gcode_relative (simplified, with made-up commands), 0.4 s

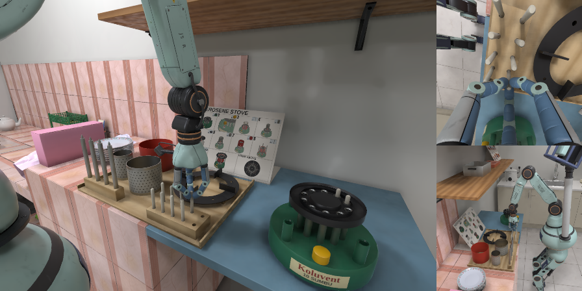R 353 -64 101, 0 0 -100, 96 -29 0, 4, tips 0 -10 146, 8 4 146, -9 5 146. Base. Camera -50 -365 406, 83 45 -32, 48 -88 1

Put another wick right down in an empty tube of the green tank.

G91 G1 X1.8 Y-6.7 Z58.2 A0.0 B-0.1 C0.5 S0.0
